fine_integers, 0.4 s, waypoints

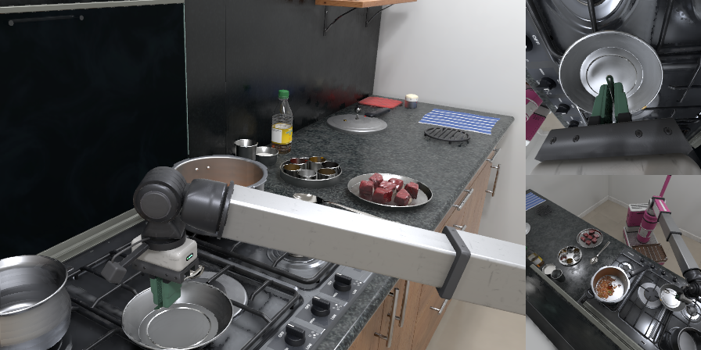R 1080 -294 112, 0 0 -100, 79 -62 0, 8. Camera 1086 438 622, -20 -90 -38, -98 21 3
108035,-29417,11189,28254,13709,-80,811

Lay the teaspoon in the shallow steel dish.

108197,-28376,5580,28163,13833,-216,38
